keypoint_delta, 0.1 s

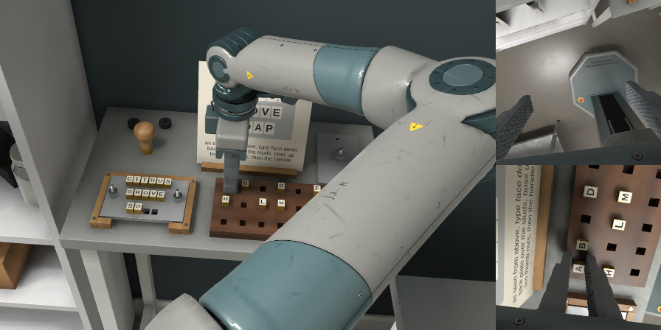R 8 678 616, 0 100 0, -5 0 -100, 19. L -423 378 412, 0 100 0, 98 0 -19, 128. Camera 1611, 4 72 70, 100 -6 0

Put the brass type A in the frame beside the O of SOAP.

R499499499500500489501500513 L500500500500500500500500500
